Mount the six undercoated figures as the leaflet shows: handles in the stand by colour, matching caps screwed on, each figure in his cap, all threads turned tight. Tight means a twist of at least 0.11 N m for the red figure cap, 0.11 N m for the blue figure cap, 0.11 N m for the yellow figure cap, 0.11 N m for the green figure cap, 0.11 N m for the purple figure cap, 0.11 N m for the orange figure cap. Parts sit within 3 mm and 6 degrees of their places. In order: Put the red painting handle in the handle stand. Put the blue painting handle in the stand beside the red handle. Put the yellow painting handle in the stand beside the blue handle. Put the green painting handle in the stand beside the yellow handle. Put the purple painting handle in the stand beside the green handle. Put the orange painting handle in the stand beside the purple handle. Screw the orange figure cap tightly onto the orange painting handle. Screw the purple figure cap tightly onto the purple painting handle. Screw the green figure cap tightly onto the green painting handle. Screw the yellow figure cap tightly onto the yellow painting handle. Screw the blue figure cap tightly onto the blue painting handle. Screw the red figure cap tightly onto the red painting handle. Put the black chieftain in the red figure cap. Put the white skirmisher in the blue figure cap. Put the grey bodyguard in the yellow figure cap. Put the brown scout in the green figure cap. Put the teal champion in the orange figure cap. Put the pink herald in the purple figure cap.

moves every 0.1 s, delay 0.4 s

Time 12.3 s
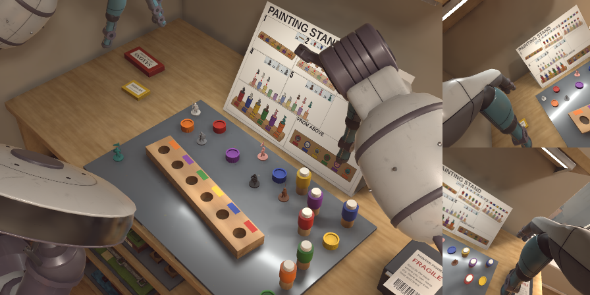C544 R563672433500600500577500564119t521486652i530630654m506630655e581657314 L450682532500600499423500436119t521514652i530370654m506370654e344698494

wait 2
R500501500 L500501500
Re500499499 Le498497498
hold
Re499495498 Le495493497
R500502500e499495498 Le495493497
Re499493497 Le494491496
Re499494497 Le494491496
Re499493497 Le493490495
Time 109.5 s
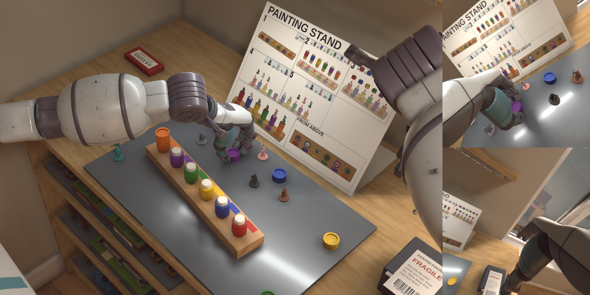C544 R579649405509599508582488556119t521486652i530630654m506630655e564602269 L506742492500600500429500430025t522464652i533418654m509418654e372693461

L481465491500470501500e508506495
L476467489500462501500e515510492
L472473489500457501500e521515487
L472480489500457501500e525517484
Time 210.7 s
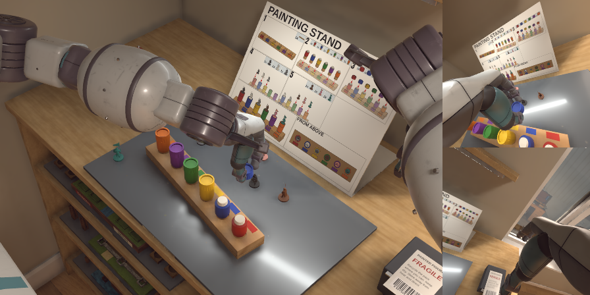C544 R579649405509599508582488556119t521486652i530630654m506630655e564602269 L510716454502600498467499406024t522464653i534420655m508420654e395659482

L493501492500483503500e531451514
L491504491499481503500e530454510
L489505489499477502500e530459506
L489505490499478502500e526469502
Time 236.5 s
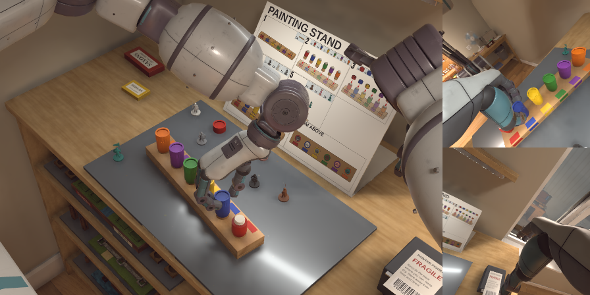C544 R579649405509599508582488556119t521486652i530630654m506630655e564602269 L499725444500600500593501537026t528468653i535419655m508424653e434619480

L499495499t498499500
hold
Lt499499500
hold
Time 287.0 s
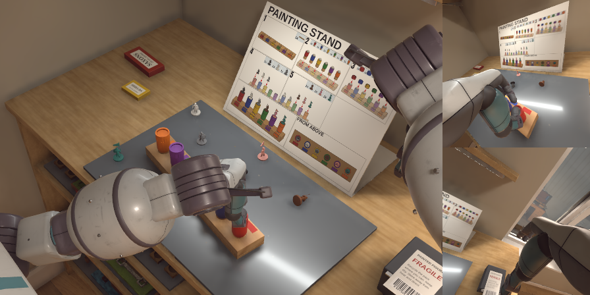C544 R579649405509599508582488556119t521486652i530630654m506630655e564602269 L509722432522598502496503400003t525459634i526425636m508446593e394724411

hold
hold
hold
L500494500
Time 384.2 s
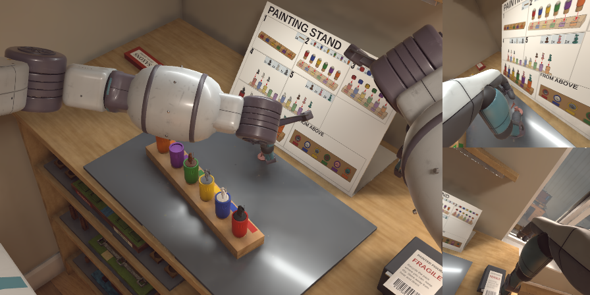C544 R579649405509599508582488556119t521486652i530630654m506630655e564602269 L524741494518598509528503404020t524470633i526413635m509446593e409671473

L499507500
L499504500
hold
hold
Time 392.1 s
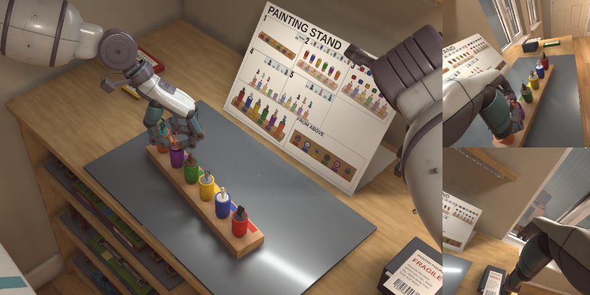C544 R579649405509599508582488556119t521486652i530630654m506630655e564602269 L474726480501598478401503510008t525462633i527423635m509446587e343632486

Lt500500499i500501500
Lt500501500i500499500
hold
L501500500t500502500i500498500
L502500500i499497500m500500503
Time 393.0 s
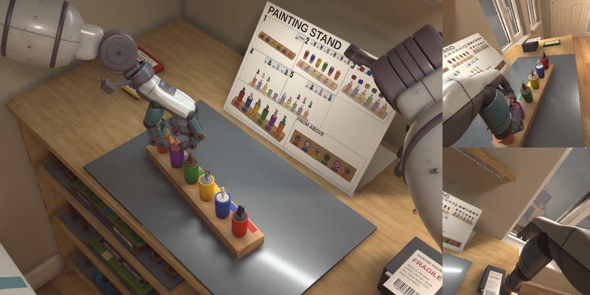C544 R579649405509599508582488556119t521486652i530630654m506630655e564602269 L474726480501598478401503510010t524464633i527421635m509446587e343633486

hold
Lm500500501
hold
hold
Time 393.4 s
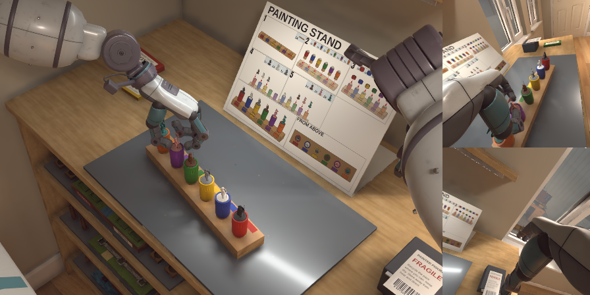C544 R579649405509599508582488556119t521486652i530630654m506630655e564602269 L476726480501598478401503510011t524464633i526419635m509446592e344633486

L498499500t500503500i500496500
L496496500t500506501i499494500
L496489500t500505500
L498481500
L500470500e494486501
L500463497500501500500
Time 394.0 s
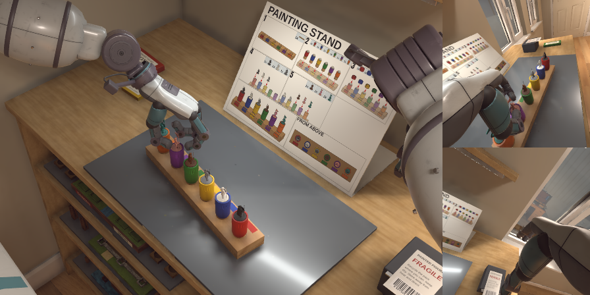C544 R579649405509599508582488556119t521486652i530630654m506630655e564602269 L475726480501598478401503510014t524466633i526417635m509446593e344633486

L495461489500507500500
L488466477500515500500
L481474465500523500500
L477483457499527501500
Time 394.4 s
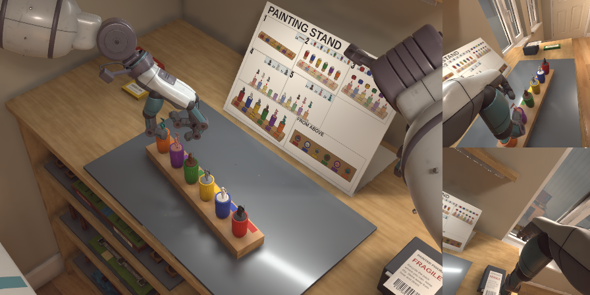C544 R579649405509599508582488556119t521486652i530630654m506630655e564602269 L475717480501598478401504510020t524470633i525413635m509446593e342630486

L476493453499530501500
L477499454499530501500e504502501
L480505461499525501500e507502502
L485507470499519501500e507502502
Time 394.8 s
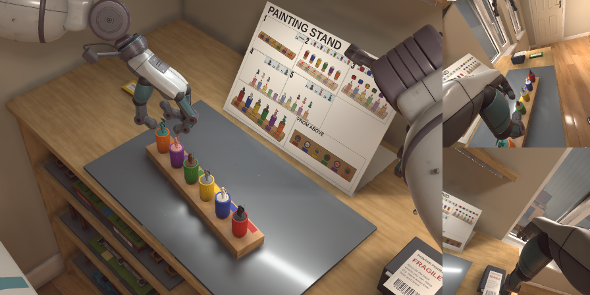C544 R579649405509599508582488556119t521486652i530630654m506630655e564602269 L470705472498598480404504528020t524470633i525413635m509446593e338626486

L489509480499513501500
L494506489499507501500
L497504495499503501500
hold
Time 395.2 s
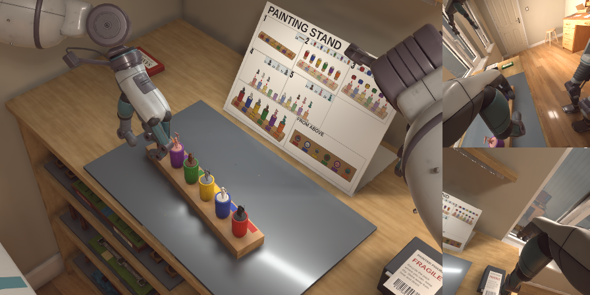C544 R579649405509599508582488556119t521486652i530630654m506630655e564602269 L459703453490598483424503565020t524470633i525413635m509446593e338626486

hold
hold
hold
hold
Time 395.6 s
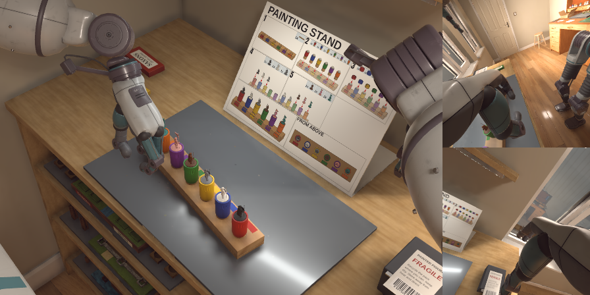C544 R579649405509599508582488556119t521486652i530630654m506630655e564602269 L457706449487598483430503572020t524470633i525413635m509446593e340627486

hold
Lt500501502i500499503m500500501
Lt500507510i500490512m499498514
Lt501519519i503474519m498485539
Lt499533517i503464513m499449555
Lt499533508i506471504m501435544
Lt497521500i507486499m502449518
Lt498509498i505496499m502473501
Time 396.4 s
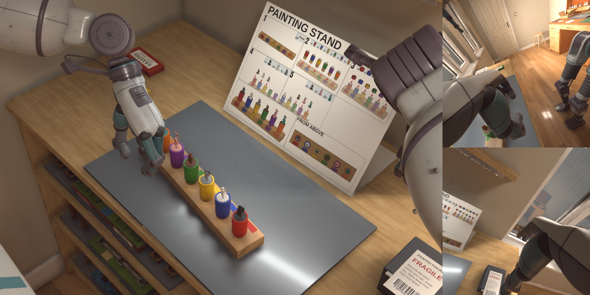C544 R579649405509599508582488556119t521486652i530630654m506630655e564602269 L457706449487598483430503572029t524475640i525405645m508446603e340627486

Lt498504499m501486499
hold
hold
L503495503500497500500t500495501i500504501m500501500
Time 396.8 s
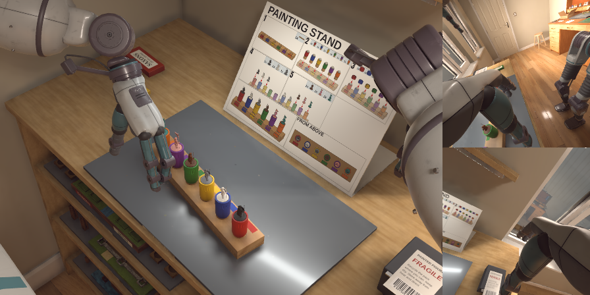C544 R579649405509599508582488556119t521486652i530630654m506630655e564602269 L457706449487598483430503572115t523511653i532371654m508380655e340627486

L508490506501492501500t500491501i500508501m500506500
L516490512504484502500t500489501i500511501m500509500
L522494517506477501500t500490500i500511500m500510500
L527499521510471498500t500490500i500510500m500510500
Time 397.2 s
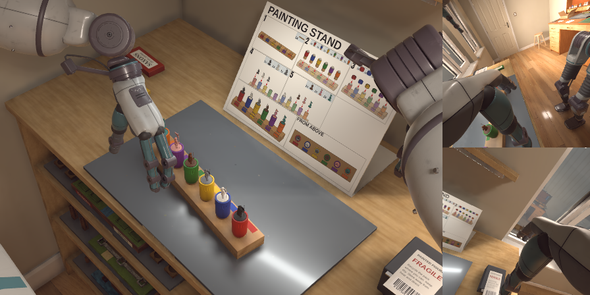C544 R579649405509599508582488556119t521486652i530630654m506630655e564602269 L457706449487598483430503571119t521513652i533370653m509370655e340627486

L529502523513468496500t500490500i500510500m500510500
L531506524513467495500t500489500i500510500m500511500
L531509523510468494500t500489500i500510500m500511500
L527511520507473495500t500489500i500510500m500511500e512505504
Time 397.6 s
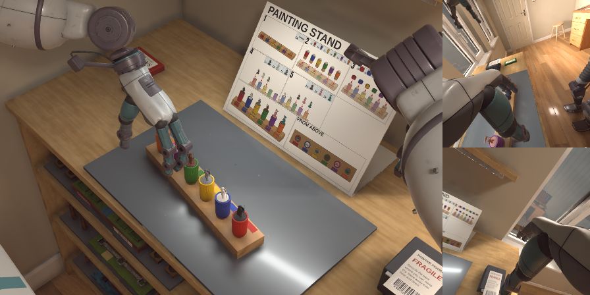C544 R579649405509599508582488556119t521486652i530630654m506630655e564602269 L464703454489598485415498552097t522499653i533385655m509380654e340626486

L522511516504480497500t500490500i500511500m500511500e514507504
L515508511502487498500t500491500i500511500m500511500
L509506506501493499500t500492500i500505500m500511500
L503504503t500498500i500505500m500505500
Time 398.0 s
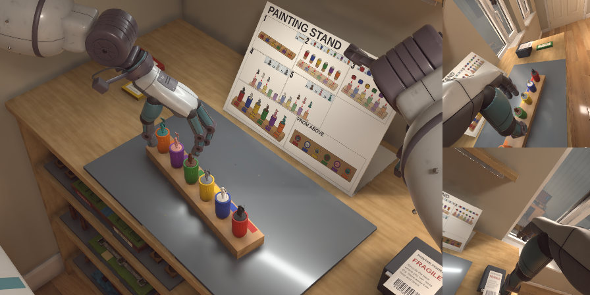C544 R579649405509599508582488556119t521486652i530630654m506630655e564602269 L477706464498600497400498509070t521486653i533398655m509394654e341626487

L500502501501499500500t500498500m500504500
Lt500501500i500501500m500501500
Lt500498500i500501500m500502500
hold
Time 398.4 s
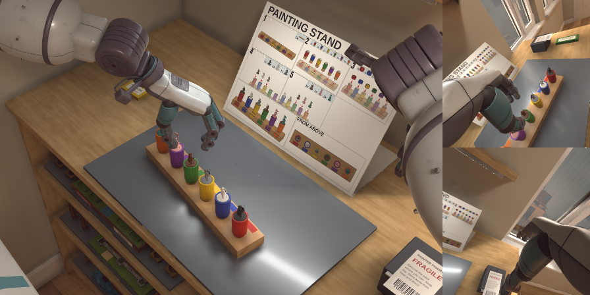C544 R579649405509599508582488556119t521486652i530630654m506630655e564602269 L482709468499600499400499493046t521475653i533409655m509409655e346629488

Lt500498500
hold
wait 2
L500505500
L500511500
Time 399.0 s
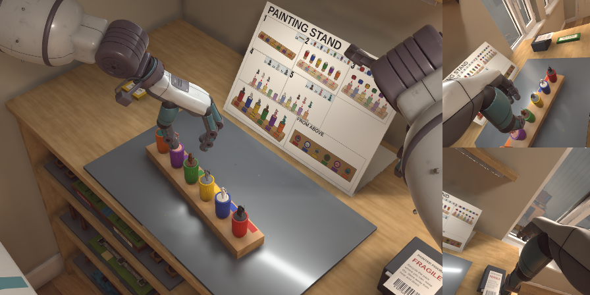C544 R579649405509599508582488556119t521486652i530630654m506630655e564602269 L482709468499600499400499492042t522473653i533412655m509411654e346629488

L500518500
L500522500
L500525500
L500525500
L500521500
L500515500
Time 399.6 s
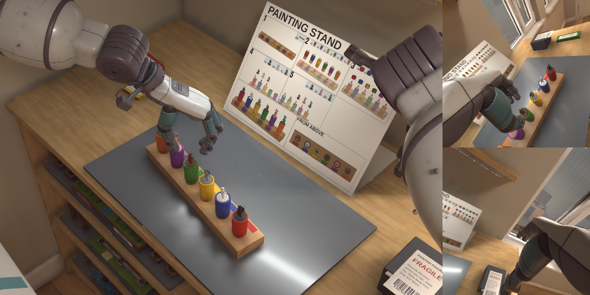C544 R579649405509599508582488556119t521486652i530630654m506630655e564602269 L482713468499600500400499492041t522473653i533412655m509411654e347630488

L500509500
L500505500
L500502500
hold
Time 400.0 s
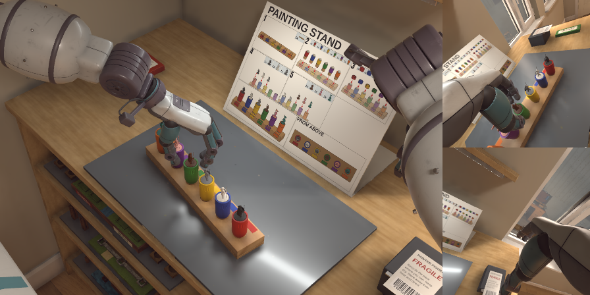C544 R579649405509599508582488556119t521486652i530630654m506630655e564602269 L482723468499600499400499492041t522473653i533412655m509411654e348634487

hold
hold
Lt500497500i500503500m500503500
Lt500493500i500507500m500507500
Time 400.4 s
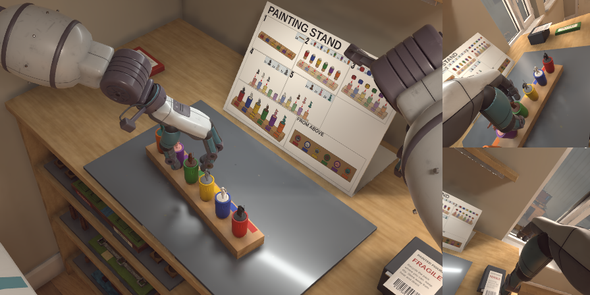C544 R579649405509599508582488556119t521486652i530630654m506630655e564602269 L482725468499600499400499492041t522473653i533412655m509411654e349636487

Lt500490500i500505500m500505500
Lt500495500i500505500m500505500
Lt500496500i500505500m500505500
Lt500499499i500501499m500501499
Lt500494498i500501499m500501499
Lt501490498i500503499m500502499
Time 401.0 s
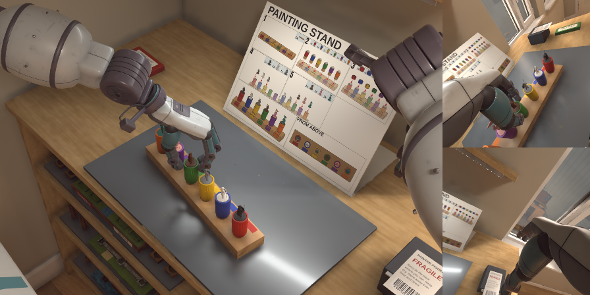C544 R579649405509599508582488556119t521486652i530630654m506630655e564602269 L482725468499600499400499492028t522466653i533417655m509417654e349636487

Lt501492498m500503499
Lt501492498i499505499m500504499
Li499506499m500505499
hold
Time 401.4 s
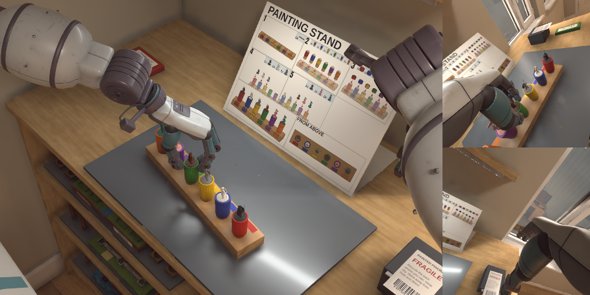C544 R579649405509599508582488556119t521486652i530630654m506630655e564602269 L482725468499600499400499492026t522465653i534418654m509418654e349636487

hold
hold
hold
hold
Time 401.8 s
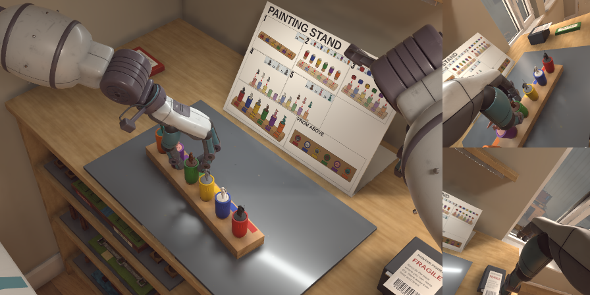C544 R579649405509599508582488556119t521486652i530630654m506630655e564602269 L482725468499600499400499492025t522464653i534419655m509419654e349636487

L500500500500498500500
L500500500500494500500
L500500500500493500500
L500500499500493500500
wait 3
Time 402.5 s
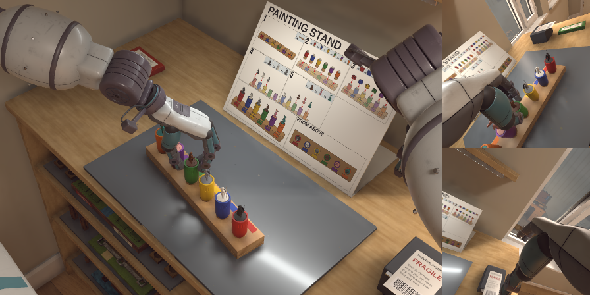C544 R579649405509599508582488556119t521486652i530630654m506630655e564602269 L482725468499600499401499487025t522465653i534419655m509419655e349636487

hold
Lt500496499i500502499m500502499
Lt500501500i500501500m500501500
Li500499500m500499500
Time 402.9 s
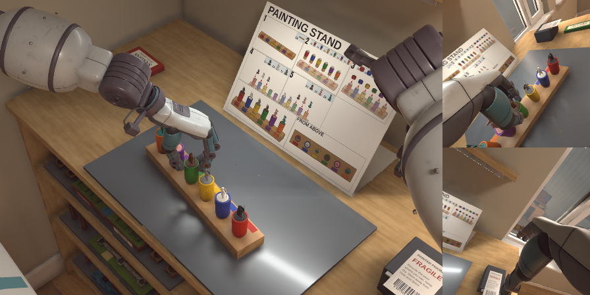C544 R579649405509599508582488556119t521486652i530630654m506630655e564602269 L482725468499600499402499483025t522465653i534419655m509419655e349637487

hold
Lt501500500i500498500m500498500
Lt500501500
L500498500t500505500i500495500m500495500
L500496500t500507500i500494500m500494500
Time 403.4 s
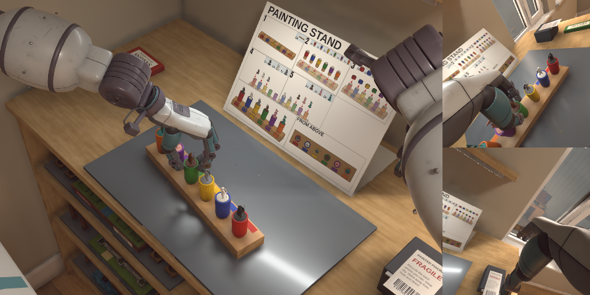C544 R579649405509599508582488556119t521486652i530630654m506630655e564602269 L482725468499600499402499483027t522466653i534419655m509419655e349637487

L500489500t500505500e499492501
L500482500
L500471501
L499465501
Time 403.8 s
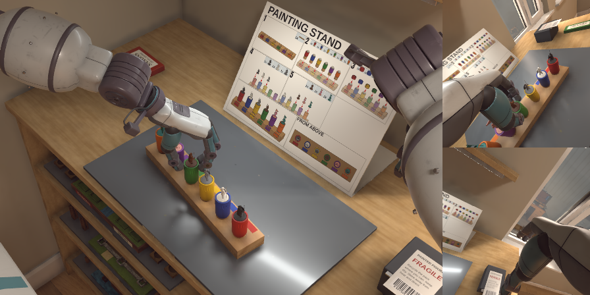C544 R579649405509599508582488556119t521486652i530630654m506630655e564602269 L482725468499600499402499483032t522468653i534416655m509416655e348637487

L498463504
L494467508
L485476520
L477484533
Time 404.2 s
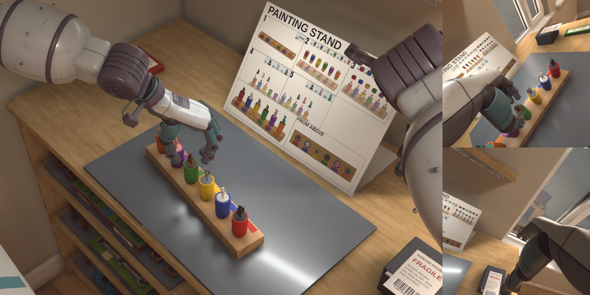C544 R579649405509599508582488556119t521486652i530630654m506630655e564602269 L482718468500600499402499483041t522473653i534411655m509411655e347633487

L471494541
L470501541500501500500
L475506536e479489493
L481508527
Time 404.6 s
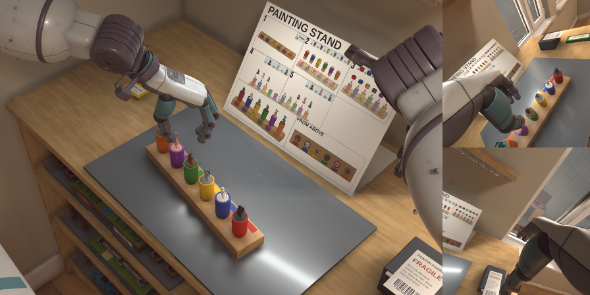C544 R579649405509599508582488556119t521486652i530630654m506630655e564602269 L481706470500600500401500483041t522473653i534411655m509411655e342628487

L489508517
L494507510
hold
L498501501
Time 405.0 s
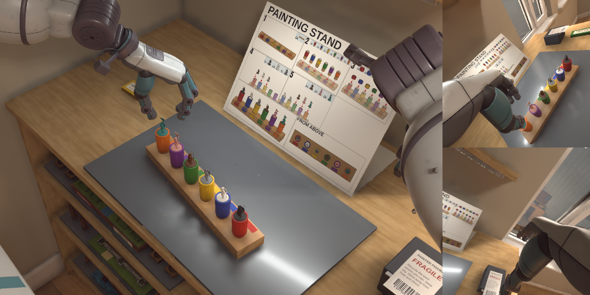C544 R579649405509599508582488556119t521486652i530630654m506630655e564602269 L469704488500600500401500484041t522473653i534411655m509411655e331623483

hold
L500500500
hold
hold
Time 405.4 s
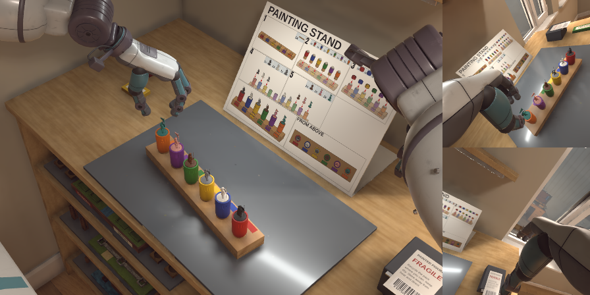C544 R579649405509599508582488556119t521486652i530630654m506630655e564602269 L466707493500600500401500484041t522473653i534411655m509411655e330622483

hold
hold
L500506500
L500512500
L500521500
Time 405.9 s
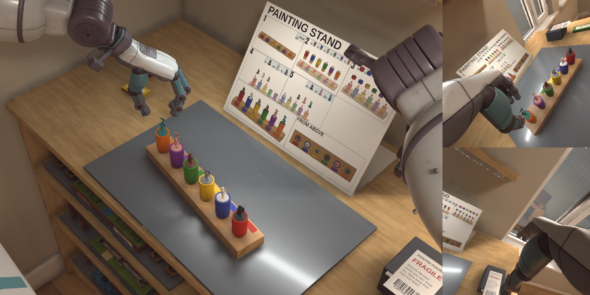C544 R579649405509599508582488556119t521486652i530630654m506630655e564602269 L465707493500600500401500484041t522473653i534411655m509411655e329622482

L500525500
L500529499
L500528500
L500523500
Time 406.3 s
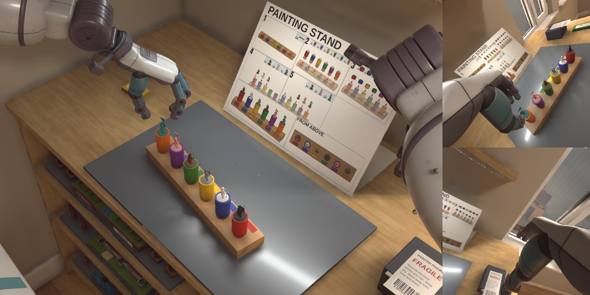C544 R579649405509599508582488556119t521486652i530630654m506630655e564602269 L465710493500600500401500484041t522473653i534411655m509411655e330623483

L500517500
L500511500
L500507500
hold
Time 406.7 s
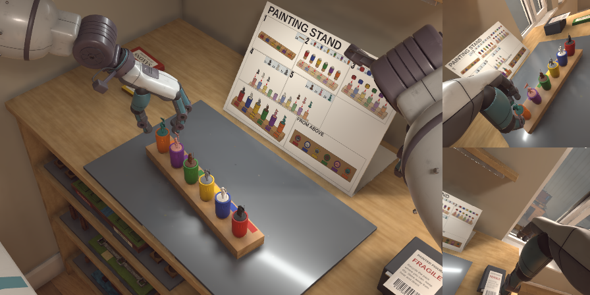C544 R579649405509599508582488556119t521486652i530630654m506630655e564602269 L465721493499600499401499484041t522473653i534411655m509411655e332626483

hold
hold
Lt500497500i500504500m500504500
Lt500493500i500508500m500508500
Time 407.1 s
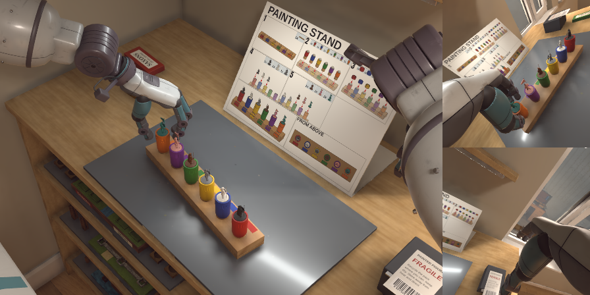C544 R579649405509599508582488556119t521486652i530630654m506630655e564602269 L466725493500600500401500484041t522473653i534411655m509411655e334628483

Lt500490500i500506500m500506500
Lt500496500i500506500m500506500
Lt500502500i500501500m500501500
Lt500499499i499502499m500502499
Lt500493499i499503499m500503499
Lt500491498i499504499m500504498
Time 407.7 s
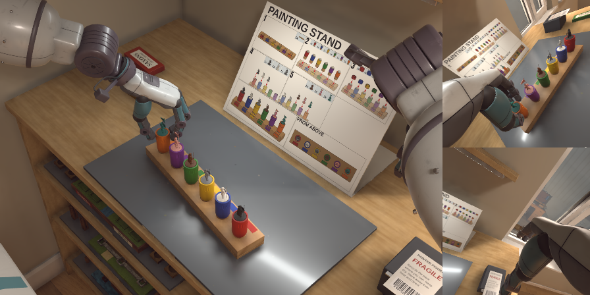C544 R579649405509599508582488556119t521486652i530630654m506630655e564602269 L465725493500600500401500484029t522467653i534418655m509418655e334628483

hold
Lt500492498i500505499m500505498
hold
hold
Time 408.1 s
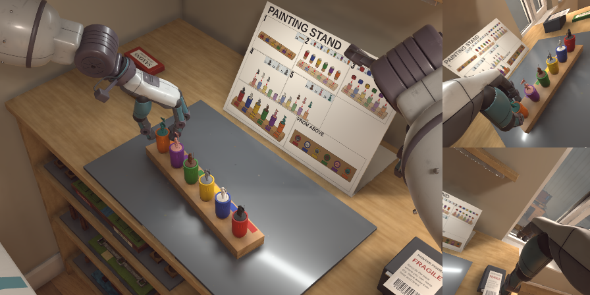C544 R579649405509599508582488556119t521486652i530630654m506630655e564602269 L465725493500600500401500484027t522467653i533420654m509419655e334628483

hold
hold
hold
hold
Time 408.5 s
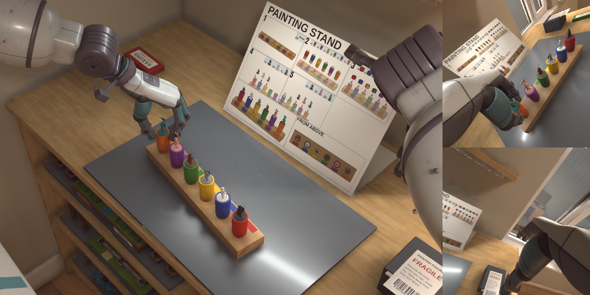C544 R579649405509599508582488556119t521486652i530630654m506630655e564602269 L465725493500600500401500484025t522466653i534420654m509419654e334628483

L500500500500501500500
L500500500500503500500
L500500500500504500500
L500500500500504500500
L500499500500503500500
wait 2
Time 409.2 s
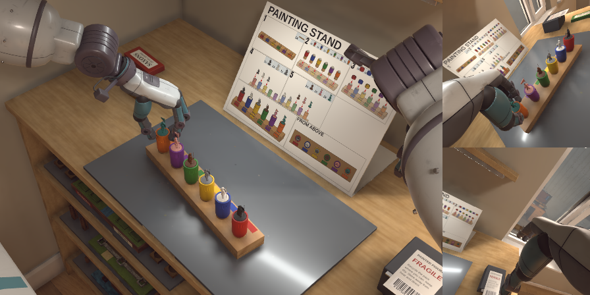C544 R579649405509599508582488556119t521486652i530630654m506630655e564602269 L465725493500600500401500485025t522466653i534420654m509419654e334628483

hold
Lt501496499i499502499m500502499
Lt500499500i500501500m500501500
Lt500501500i500499500m500499500
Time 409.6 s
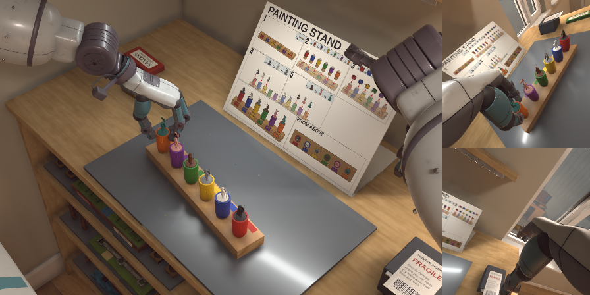C544 R579649405509599508582488556119t521486652i530630654m506630655e564602269 L465725493500600500401500489025t522466653i534421654m509420654e334628484

Lm500499500
Lt500501500i500499500m500499500
Li500498500m500498500
L500498500t500505500i500495500m500495500
L500495500t500506500i500493500m500494500
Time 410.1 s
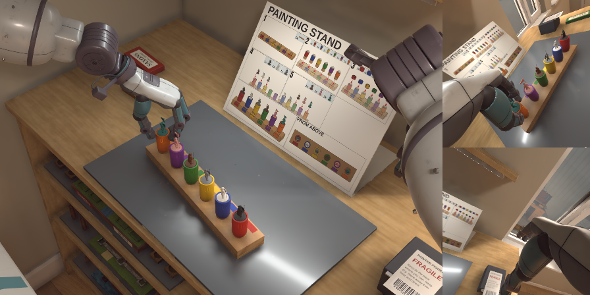C544 R579649405509599508582488556119t521486652i530630654m506630655e564602269 L465725493500600500401500489027t522467653i534420654m509419654e334628484

L500489500t500504500
L500482500t500501500
L500470500
L500460500e491486498
L500456500e492484498
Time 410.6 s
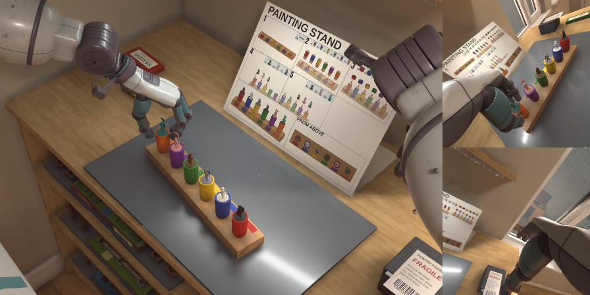C544 R579649405509599508582488556119t521486652i530630654m506630655e564602269 L465725493500600500401500489035t521470653i534416654m509415654e334628484

L501460498
L506469492499499500500
L512480483499498500500
L521490472500497500500
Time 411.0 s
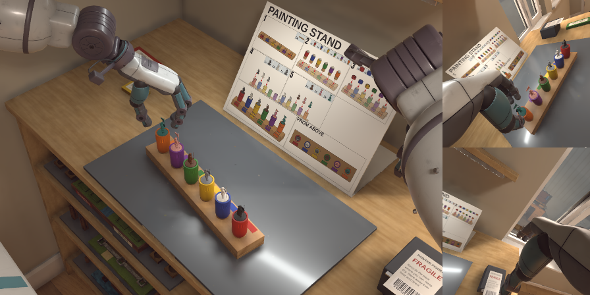C544 R579649405509599508582488556119t521486652i530630654m506630655e564602269 L466713493500600500401500489041t521473653i534412654m509412654e331624483

L529496461500496500500
L533504455500495500500
L533509454500495500500e537514512
L532514455500495500500
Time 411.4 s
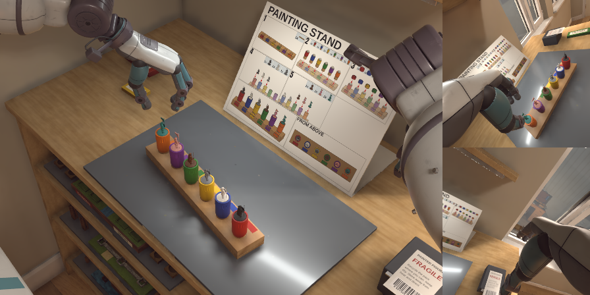C544 R579649405509599508582488556119t521486652i530630654m506630655e564602269 L467700490500600499401500488041t521473653i534412654m509412654e330621483

L530516458500495500500
L525516465500496500500
L518515474500497500500
L510511484
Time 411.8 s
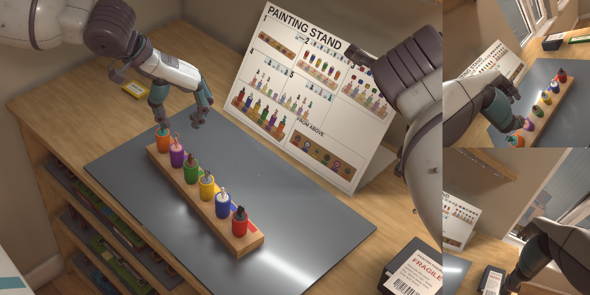C544 R579649405509599508582488556119t521486652i530630654m506630655e564602269 L479701473500600499402500482041t521473653i534412654m509412654e342626487

L505507490
L502503496
hold
hold
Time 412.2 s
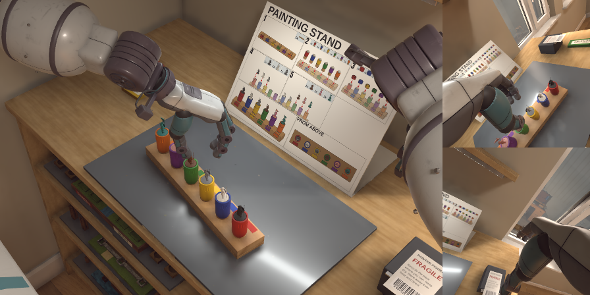C544 R579649405509599508582488556119t521486652i530630654m506630655e564602269 L490707458499600499403499476041t521473653i534412654m509412654e356634489

hold
hold
hold
hold
